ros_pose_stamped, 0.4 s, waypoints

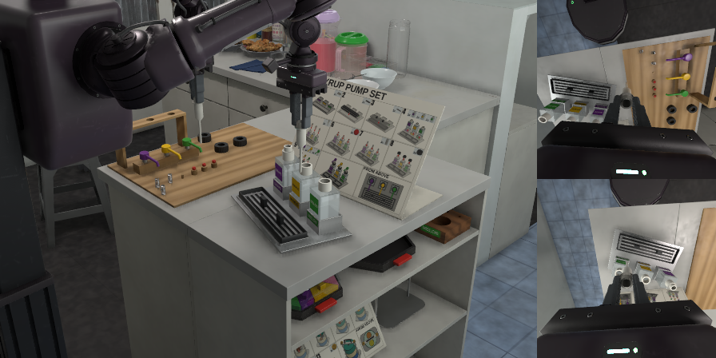R 529 -166 289, 0 0 -100, 2 100 0, 20. L 490 155 285, 0 0 -100, 28 96 0, 21. Base. Camera -453 -1071 783, 63 65 -43, 71 -70 -1
right_pose: {position: {x: 0.5288, y: -0.1660, z: 0.2890}, orientation: {x: 0.010, y: 1.000, z: 0.000, w: 0.000}}
right_gripper: {position: 0.0204}
left_pose: {position: {x: 0.4896, y: 0.1555, z: 0.2855}, orientation: {x: 0.144, y: 0.990, z: 0.002, w: 0.000}}
left_gripper: {position: 0.0208}
base: {forward: 0.0000, left: 0.0000, turn_left: 0.000}

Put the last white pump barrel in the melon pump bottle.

right_pose: {position: {x: 0.5288, y: -0.1610, z: 0.2896}, orientation: {x: 0.010, y: 1.000, z: -0.002, w: 0.000}}
right_gripper: {position: 0.0004}
left_pose: {position: {x: 0.4897, y: 0.1605, z: 0.2846}, orientation: {x: 0.143, y: 0.990, z: -0.001, w: 0.000}}
left_gripper: {position: 0.0000}
base: {forward: 0.0003, left: -0.0199, turn_left: -0.009}
